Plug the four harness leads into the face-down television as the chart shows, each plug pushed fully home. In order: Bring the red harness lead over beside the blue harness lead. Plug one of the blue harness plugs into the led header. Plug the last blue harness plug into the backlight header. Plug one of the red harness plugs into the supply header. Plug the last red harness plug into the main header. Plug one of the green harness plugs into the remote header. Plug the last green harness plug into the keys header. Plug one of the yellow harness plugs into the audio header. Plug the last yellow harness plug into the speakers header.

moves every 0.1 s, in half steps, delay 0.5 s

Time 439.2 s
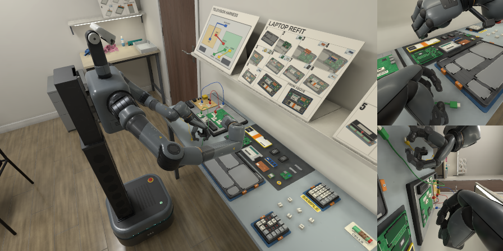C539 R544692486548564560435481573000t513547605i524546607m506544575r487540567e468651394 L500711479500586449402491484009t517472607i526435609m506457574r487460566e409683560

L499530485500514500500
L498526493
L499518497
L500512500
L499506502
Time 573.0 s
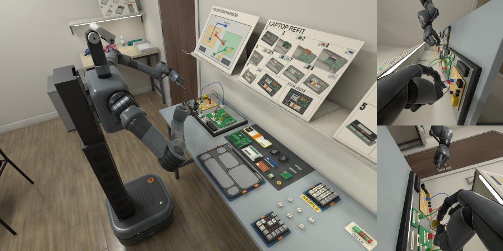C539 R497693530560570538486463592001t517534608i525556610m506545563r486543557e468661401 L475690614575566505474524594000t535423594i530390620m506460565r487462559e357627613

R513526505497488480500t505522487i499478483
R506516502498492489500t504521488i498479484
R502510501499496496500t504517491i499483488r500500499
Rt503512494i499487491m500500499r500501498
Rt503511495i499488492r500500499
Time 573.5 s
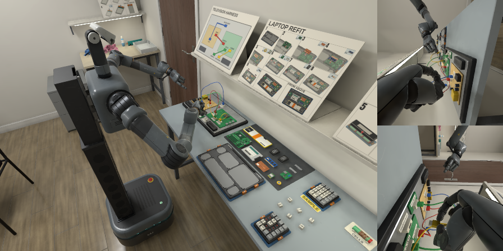C539 R508696534570554547460475588000t516534608i525556610m506545563r486543557e470661404 L476691618578562504478521595000t535423594i530390620m506460565r487462559e360630613

hold
R500500500501500498500m500500501
R498508499502498494500
R496520499505496493500
R499524497505498493500
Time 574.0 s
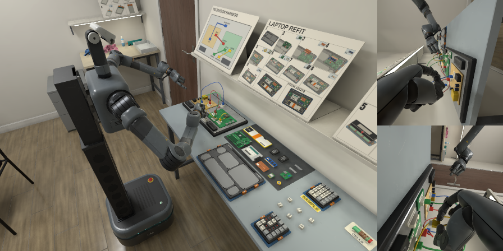C539 R510699535571549550454479586001t516534608i525556610m506545562r486544555e468666406 L476691618578562504478521595000t535423594i530390620m506460565r487462559e360630613

R499522497502498494500
R498518499
R500516500
R500512500
R500510500
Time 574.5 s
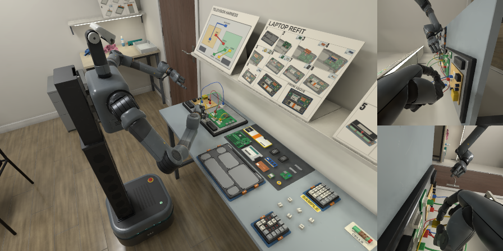C539 R509701535572545552452479585001t517534608i525556610m506545563r486543555e464670406 L476691618578562504478521595000t535423594i530390620m506460565r487462559e360630613

R500510500
R500510500t503513493i499486490r500500501
Rt504515492i499484488
Rt505517491i499482487
Rt505519489i499481485 L502500501
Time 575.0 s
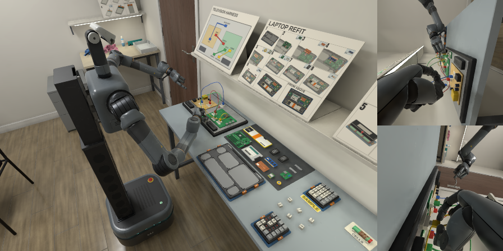C539 R509705535573543553451479584001t516534608i525556610m506545563r486543555e459676407 L476691618578562504478521595000t535423594i530390620m506460565r487462559e360630613

Rt505521488i498479483
Rt506522487i499478482
R501512498
R501518498
R500518500
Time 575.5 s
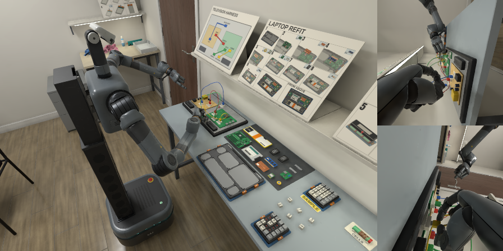C539 R509706535573543553451479584000t516534608i525556610m506545563r486543556e458677408 L476691618578562504478521595000t535423594i530390620m506460565r487462559e360630613

R502514501
hold
hold
R502510501
R503508499
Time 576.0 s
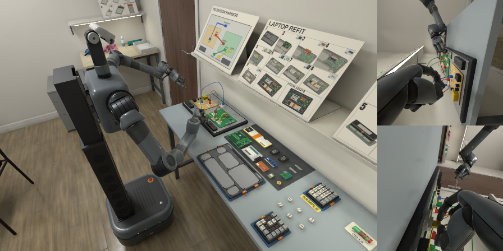C539 R509707535573543553451479584000t515534608i525556610m506545563r486543556e457678408 L476691618578562504478521595000t535423594i530390620m506460565r487462559e360630613

R503506499
hold
hold
Rt504512494i499488492
Rt499500500i500499500
Rt500499500i500501500
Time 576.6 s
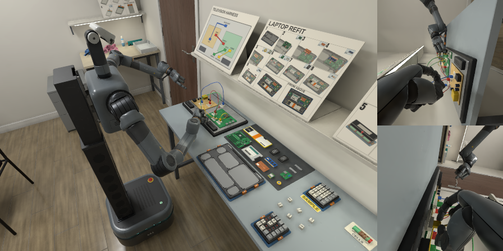C539 R509707535573543553451479584000t515534608i525556610m506545563r486543556e456678408 L476691618578562504478521595000t535423594i530390620m506460565r487462559e360630613

R502506501t500498500i500502500
Rt500497500i500503500
Rt500496500i500503500
Rt502492500i501509499m500499504r500498504
Rt503495500i501507499m500500506r500497506
Rt502498500m500500506r500498507
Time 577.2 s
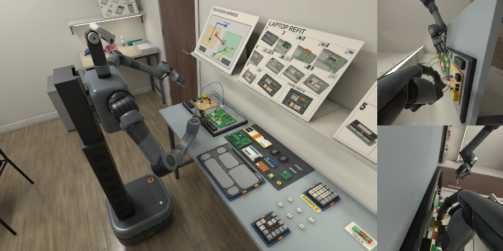C539 R509708535573544553451479585001t514533608i525557610m506545563r486543556e456678408 L476691618578562504478521595000t535423594i530390620m506460565r487462559e360630613

Rm500500506r500499506
Rt501501500m500499505
R500496500m500499504r500500502
R500494500r500500501
Rr500500501
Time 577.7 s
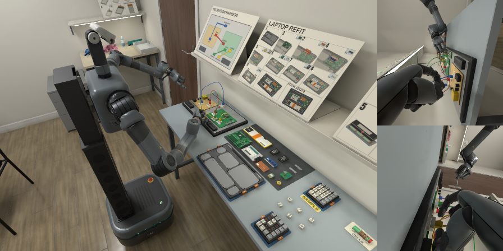C539 R509708535573544553451479585012t516526607i526566610m506545568r487541561e456679408 L476691618578562504478521595000t535423594i530390620m506460565r487462559e360630613

R498498499m500500501
R498498499
Ri500499499
hold
hold
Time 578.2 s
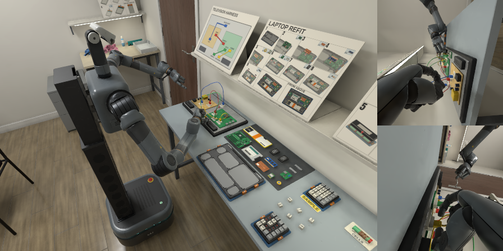C539 R509708535573544553451480585011t517527608i526566610m506544574r487540566e457678408 L476691618578562504478521595000t535423594i530390620m506460565r487462559e360630613

R496498499
R493494495
R484490490
R476484485
R469474472
R468464459
R486462442
R510464429499498502500
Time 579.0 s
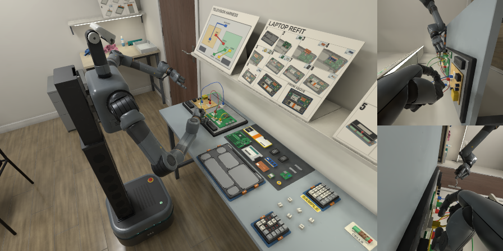C539 R508706534573544553451479585011t517527607i526565609m506544575r487540567e457677406 L476691618578562504478521595000t535423594i530390620m506460565r487462559e360630613

R526470424499496504500
R533474423
R535474423497498501500
R537474424497496501500
R537474426
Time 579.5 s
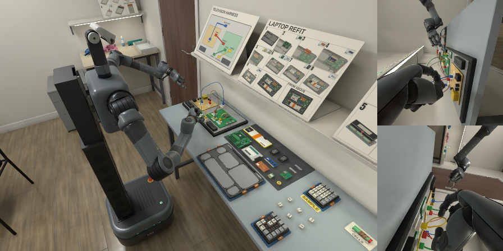C539 R502699524573544553451480585011t517527607i526565609m506544575r487540567e454670396 L476691618578562504478521595000t535423594i530390620m506460565r487462559e360630613

R535476430499498502500
R527484448
R518490468
R510494484498500499500
hold
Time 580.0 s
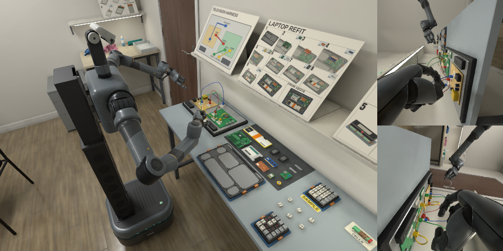C539 R510691503570547555448480583011t517527607i526565609m506544575r487540567e448657383 L476691618578562504478521595000t535423594i530390620m506460565r487462559e360630613

hold
hold
Lt500502502
Lt499516515i500501501m500499501
Lt493547530i500503502m500498505r500499502
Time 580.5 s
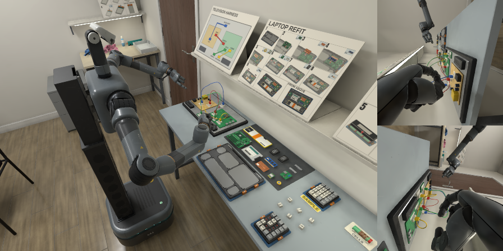C539 R516687491568548555447480583011t517527607i526565609m506544575r487540567e445651378 L476691618578562504478521595000t535423594i530390620m506460565r487462559e360630613

Lt486573527i500504503m500498507r500499504
Lt485570512m500499506r500499505
Lt488546498m500498505r500499505
Lt494522495r500498504
Lm500498502
hold
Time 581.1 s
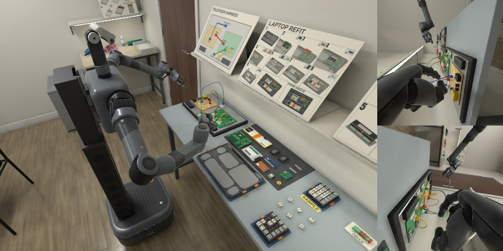C539 R516687491568548555447480583011t517527607i526565609m506544575r487540567e445651378 L476691618578562504478521595010t532452618i529392622m506459568r487462560e360630613

hold
hold
hold
hold
hold
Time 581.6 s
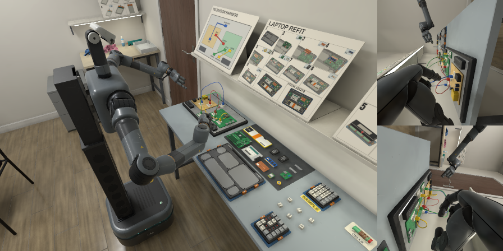C539 R516687491568548555447480583011t517527607i526565609m506544575r487540567e445651378 L476691618578562504478521595070t518512622i529394624m506457574r487460567e360630613

hold
hold
hold
hold
hold
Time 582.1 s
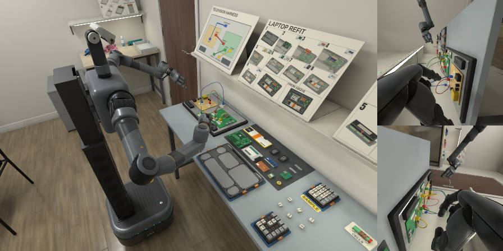C539 R516687491568548555447480583011t517527607i526565609m506544575r487540567e445651378 L476691618578562504478521595071t517513622i529394624m506456575r487460567e360630613

hold
hold
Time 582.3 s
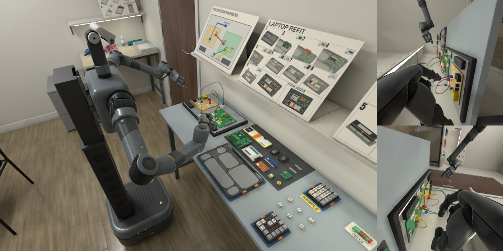C539 R516687491568548555447480583011t517527607i526565609m506544575r487540567e445651378 L476691618578562504478521595071t517513622i529394624m506456575r487460567e360630613

hold
hold
hold
hold
hold
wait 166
done
